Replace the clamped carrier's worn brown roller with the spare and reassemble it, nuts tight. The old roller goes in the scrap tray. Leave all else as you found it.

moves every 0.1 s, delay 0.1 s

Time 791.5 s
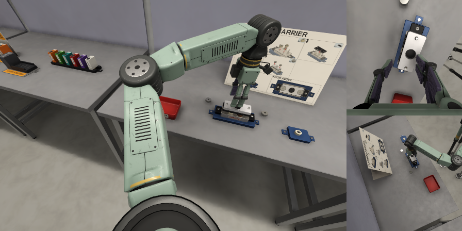C548 R565598364500600501482501402057e482555333

R505512495499511500500e500497499
R502515498
R500512500
R499506501500499499460
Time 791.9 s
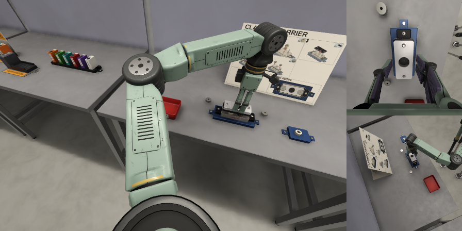C548 R567603362499600500468500405057e482555333

R500501500500499499460
R500500500500500500460
R500501500500500500460
R500501500500500500490
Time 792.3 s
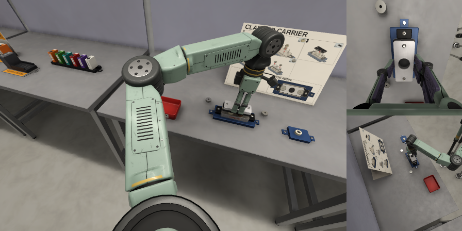C548 R566604362500600500468500405046e482556333

R500501500500500500490
R500501500500500500490
hold
hold
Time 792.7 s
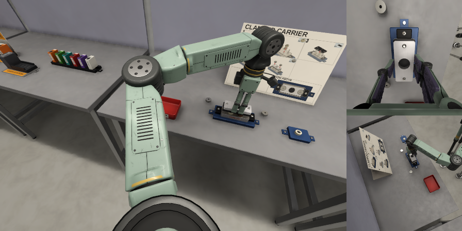C548 R566604362500600500468500405045e482556333

hold
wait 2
R500496500
R500491500
R500485500
